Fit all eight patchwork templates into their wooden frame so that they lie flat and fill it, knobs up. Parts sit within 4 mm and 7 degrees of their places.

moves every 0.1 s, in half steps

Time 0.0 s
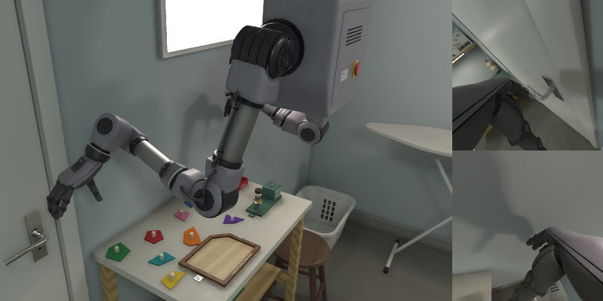C524 R509637644495600503469496595096t515488623i526605624m505606625r484606622l460602603e578618571 L403637471497600501580502560096t515512623i526395624m505394625r484394622l460398603e494618452

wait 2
Lr501511501l500502501
Lr504542494l505524507
Lr505563467l511553495
Lr504552447l512561467
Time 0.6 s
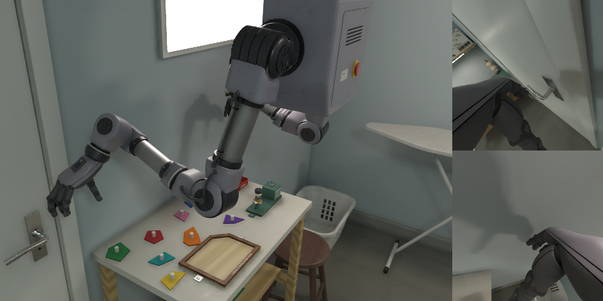C524 R509637644495600503469496595096t515488623i526605624m505606625r484606622l460602603e578618571 L403637471497600501580502560096t515512623i526395624m505394625r488436614l466424610e494618452

Lr501524456l507540453
Lr500504478l502512465
Lr500501493l499498484
Lr500500495l500499494
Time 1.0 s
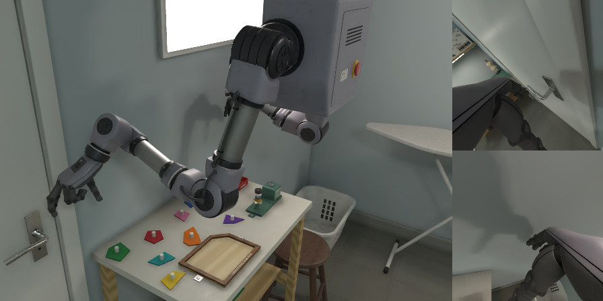C524 R509637644495600503469496595096t515488623i526605624m505606625r484606622l460602603e578618571 L403637471497600501580502560096t515512623i526395624m505394625r489461570l473463563e494618452

Lt500497501i500503501m500504500l500500496
L500496500t500493501i499507501m500507500
Lt500490501i499510501m500510500
Lt500489501i499510500m500511500
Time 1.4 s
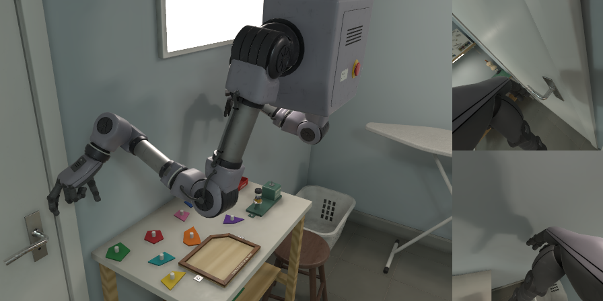C524 R509637644495600503469496595096t515488623i526605624m505606625r484606622l460602603e578618571 L403637471497600501580502560089t515506624i525402626m505401625r489460566l473463560e494618452

Lt500489500i499510500m500511500
Lt500489500i499510500m500511500
Lt500489500i499511500m500511500
Lt500489500i499510500m500511500 B500498500
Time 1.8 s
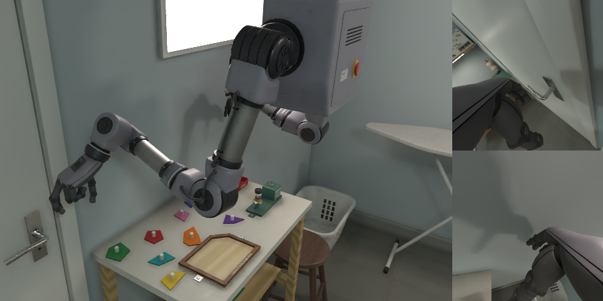C524 R509637644495600503469496595096t515488623i526605624m505606625r484606622l460602603e578618571 L403637471497600501580502560063t515492625i524415626m505414625r489460566l473463559e494618452

Lt500489500i499510500m500511500 B500491499
Lt500490500i499510500m500511500 B500479497
Lt500491500i499511500m500511500 B499467495
Lt500491500i499506500m500505500 B499456493
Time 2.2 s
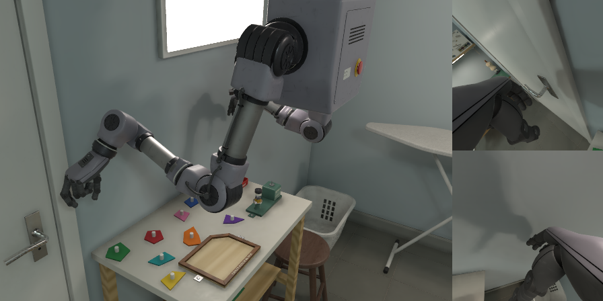C524 R514637651495600503470496595096t515488623i526605624m505606625r484606622l460602603e583618578 L408637479497600501581502559037t515480625i523428626m505428625r489460566l473463559e498618460

Lt500497500i499506500m500505500 B499447492
Lt500496500 B499440491
Lt500497499i500504499m500503499 B498437490
Lt500499500i500501500m500501500 B498437490
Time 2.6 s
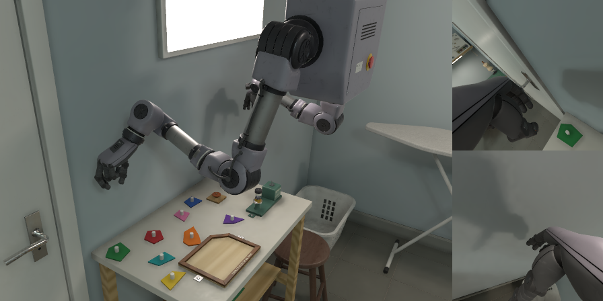C524 R533637674495600503472496596096t515488623i526605624m505606625r484606622l460602603e600618597 L422637504497600501582502557026t515475625i522434626m505433625r489460566l473463559e512618482

Lt500499500 B499437490
Li500499500 B499442491
B499448492
B499458494
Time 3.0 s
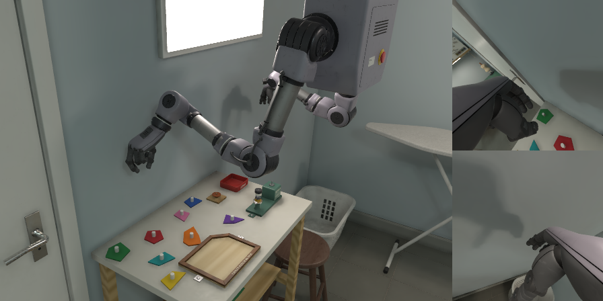C524 R553637696495600503475496597096t515488623i526605624m505606625r484606622l460602603e618618618 L437637529497600501584502554025t515474625i522434625m505433625r489460566l473463559e526618505

B499467495
B499479497
B500490498
hold
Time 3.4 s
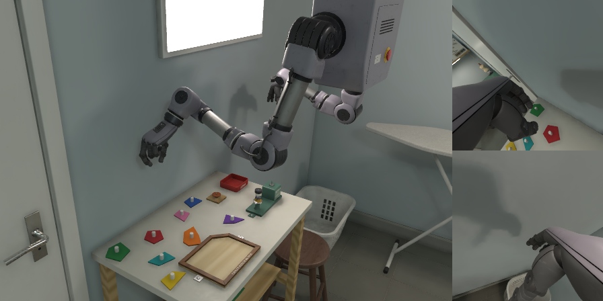C524 R562637704495600503476496597096t515488623i526605624m505606625r484606622l460602603e625618626 L444637539497600501584502553025t515474625i522433625m505433625r489460566l473463559e532618514

hold
hold
hold
hold
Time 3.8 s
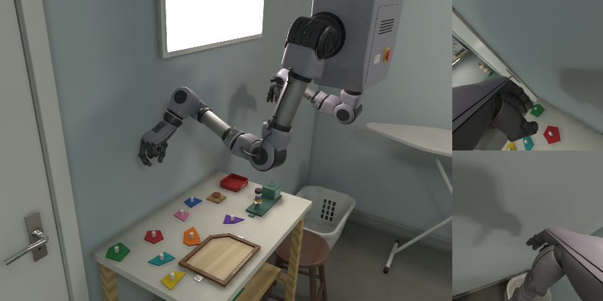C524 R561637704495600503476496597096t515488623i526605624m505606625r484606622l460602603e625618625 L443637539497600501585502553025t515474625i522433625m505433625r489460566l473463559e532618513

hold
R500504500 L500504500
R500514500e500514500 L500514500e500514500
R500530500e500532500 L500530500e500532500
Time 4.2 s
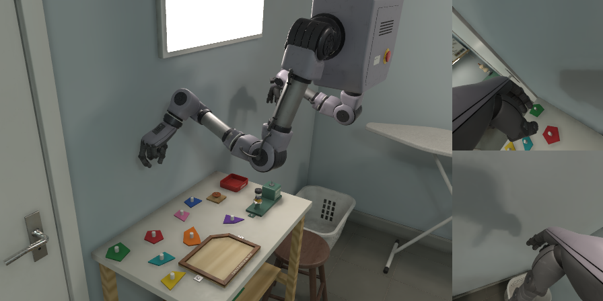C524 R561639704495600503476496597096t515488623i526605624m505606625r484606622l460602603e625619625 L443639539497600501585502553025t515474625i522433625m505433625r489460566l473463559e532619513

R500542500e500542500 L502542500e500542500
R500540500e500542500 L500540500e500542500
R500532500e500536502 L500532500e498536500
R500516500e500520502 L500516500e498520500
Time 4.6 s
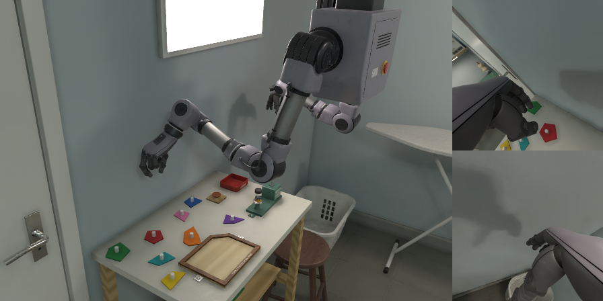C524 R561647704495600503476496597096t515488623i526605624m505606625r484606622l460602603e625628625 L443647539497600501585502553025t515474625i522433625m505433625r489460566l473463559e532628514

hold
hold
hold
hold
L500502500500508500500
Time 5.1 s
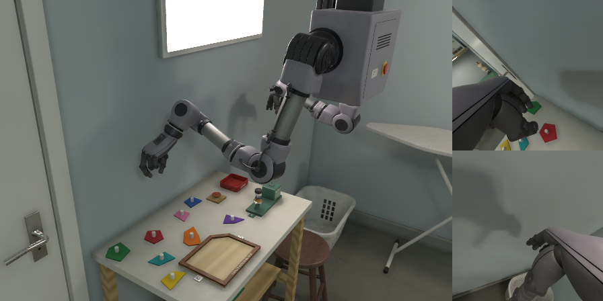C524 R561647704495600503476496597096t515488623i526605624m505606625r484606622l460602603e625629626 L443647539497600501585502553025t515474625i522433625m505433625r489460566l473463559e532628514

L502502502500516500500
L506506504500526500500
L508516508500534500500
L512530512500536500500
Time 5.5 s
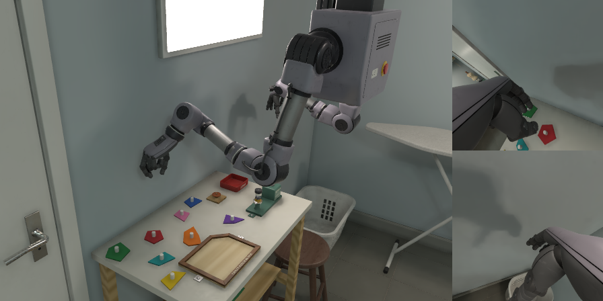C524 R561647704495600503476496597096t515488623i526605624m505606625r484606622l460602603e625629625 L444649540497600501593502537025t515474625i522433625m505433625r489460566l473463559e535629509

L518542518500536498500
L522548522500536498500
L524548524500538500500
L524548526500538500500
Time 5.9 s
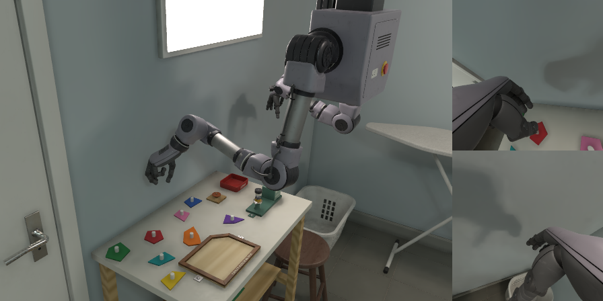C524 R561647704495600503476496597096t515488623i526605624m505606625r484606622l460602603e625629625 L448659545499600501600501509025t515474625i522433625m505433625r489460566l473463559e542630505

L524548526500536500500
L524548526500536500500
L526548524500536500500
L526548524500536498500
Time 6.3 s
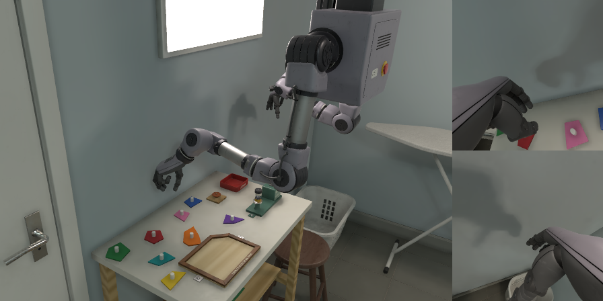C524 R561647704495600503476496597096t515488623i526605624m505606625r484606622l460602603e625629625 L454670550499600500598501481025t515474625i522433625m505433625r489460566l473463559e548630505

L524546526502536498500
R500500500 L524548526502538500500
L524548524500536500500
L522548522500536500500
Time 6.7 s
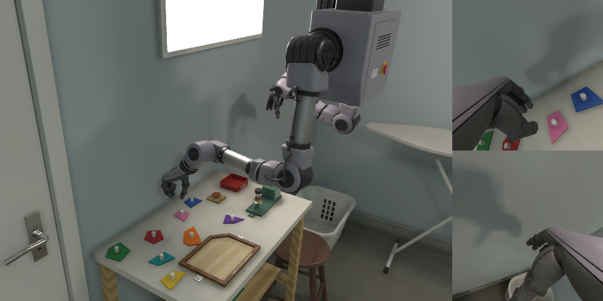C524 R561647704495600503476496597096t515488623i526605624m505606625r484606622l460602603e625629625 L459680556500600500589500455025t515474625i522433625m505433625r489460566l473463559e551631505

L518546520500536500500
L514546514500536500500
L510542512500536500500
L504530506500528500500
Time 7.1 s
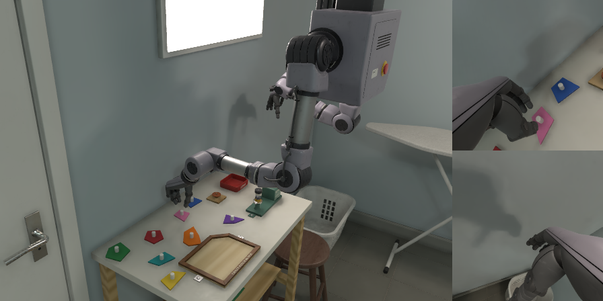C524 R561647704495600503476496597096t515488623i526605624m505606625r484606622l460602603e625629625 L463690560500600500573500432025t515474625i522433625m505433625r489460566l473463559e550631505

L502518502500520500500
L500506500500510500500
hold
L500500500
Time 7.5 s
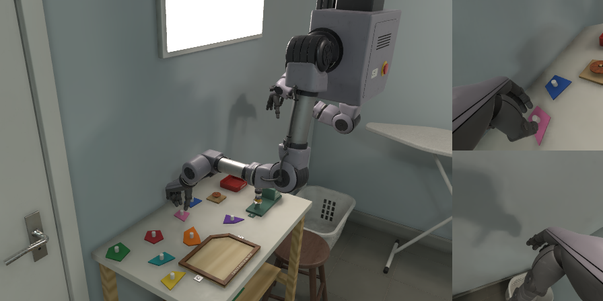C524 R561647704495600503476496597096t515488623i526605624m505606625r484606622l460602603e625629625 L463693560500600500567500425025t515474625i522433625m505433625r489460566l473463559e548630504

hold
L500502500
L500512500
L500522502t500498500i500501500m500502500
L500526502t500496499m500502499
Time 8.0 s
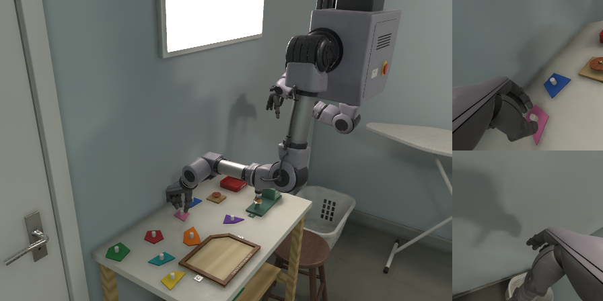C524 R561647704495600503476496597096t515488623i526605624m505606625r484606622l460602603e625629625 L463696560500600500567500425024t515473624i522434625m505434625r489460566l473463559e548630505

L500526502t500492498i500504499m500504499r500500497l500500498
L500520500t500497500i500502500m500503500r500499500l500499500
L500514500m500501500
Lt500497500i500502500m500502500r500500499l500500499
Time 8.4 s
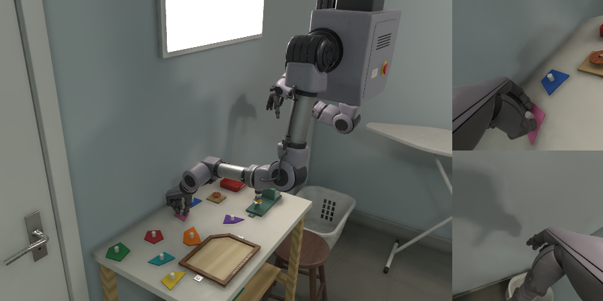C524 R561647704495600503476496597096t515488623i526605624m505606625r484606622l460602603e625629625 L463700560500600500567500425017t515469624i522436625m505437625r489459566l473462559e547630506

Lt500501500i500501500m500500501r500500501l500500501
Lt500497500i500501500m500502500r500501500l500501500
L500500498500500498500t500494498i500503499m500504498r500500498l500500499
Lt500501501i500500501m500502500r500500501l500500501
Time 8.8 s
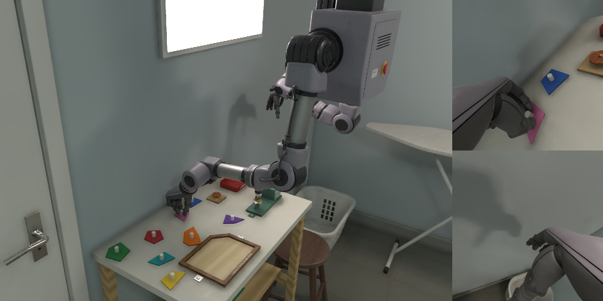C524 R561647704495600503476496597096t515488623i526605624m505606625r484606622l460602603e625629625 L463700560501600500567500425010t515464623i522439625m505440624r489460564l473462558e547630506

Lt500499501i500503501m500504501r500500501l500500501
Lt500499501i500503500
Lt500496500i499506500m500505500
Lt500495500i499506500m500506500
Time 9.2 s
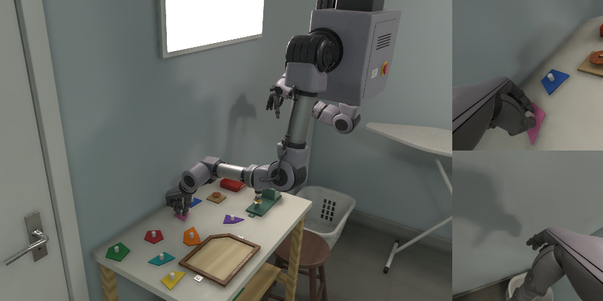C524 R561647704495600503476496597096t515488623i526605624m505606625r484606622l460602603e625629625 L463700560501600500567500425007t515465625i521442626m505443626r489460566l473463560e547630506

Lt499500500m500501500
Lt500495499i500501499m500502499l500500499
L502502500t501490496i500502498m500503497r500500498l500500498
Lt502486495i500504498m500505497r500500497l500500497
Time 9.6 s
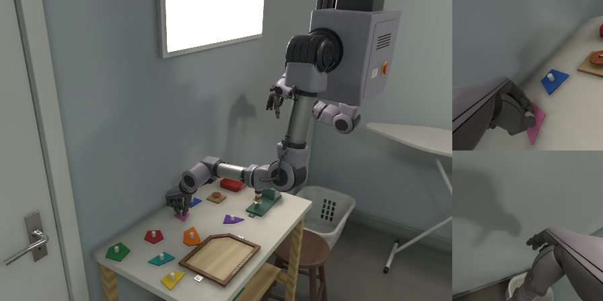C524 R561647704495600503476496597096t515488623i526605624m505606625r484606622l460602603e625629625 L463700560501600500567499425006t515464624i521443625m505443626r489460565l473463558e547630506

Li500505498
Li500506498m500507498r500500497l500500498
L500492500r500500497l500500498
L500482500m500507497l500500498
